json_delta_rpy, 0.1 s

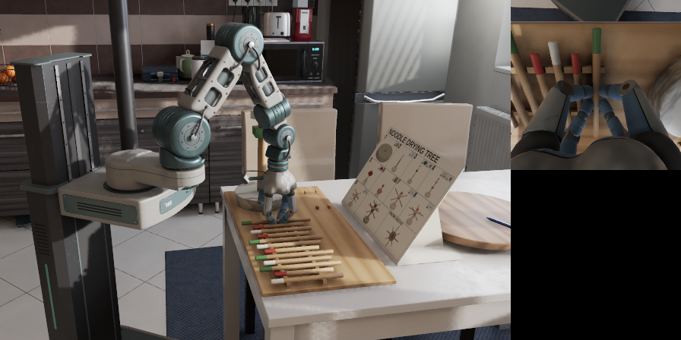R 381 231 786, 0 0 -100, 22 98 0, 17, tips 0 -17 157, 19 0 157, 0 19 157, -18 0 157. Base. Camera 817 -1086 1439, -34 88 -34, 93 36 1

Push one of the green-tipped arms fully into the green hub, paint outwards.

{"arm": {"position": {"x": 0.0, "y": 0.0, "z": 6.0}, "grip": 0.02}}
